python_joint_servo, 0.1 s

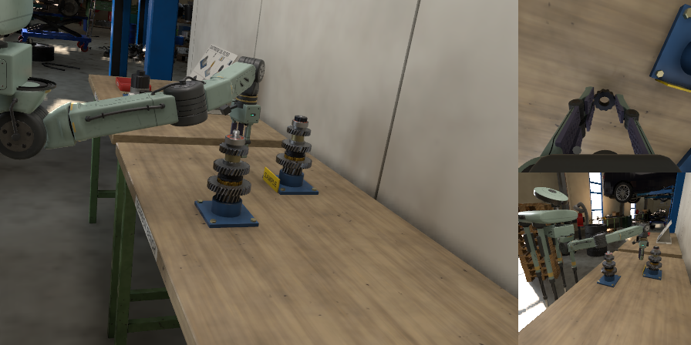R joints 2 104 -88 61 -78 98 -144, 781 316 62, 0 1 -100, 41 -91 -1, 34. Torso joints 602. Base. Camera 458 -1205 496, 24 92 -30, 97 -21 14
arm.servo_j([0.035, 1.816, -1.537, 1.072, -1.365, 1.712, -2.507])
arm.gripper.move(0.034)
torso.move(0.602)
base.move(0.000, 0.000, 0.000)

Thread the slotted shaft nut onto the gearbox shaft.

arm.servo_j([0.162, 1.861, -1.488, 1.195, -1.323, 1.747, -2.477])
arm.gripper.move(0.022)
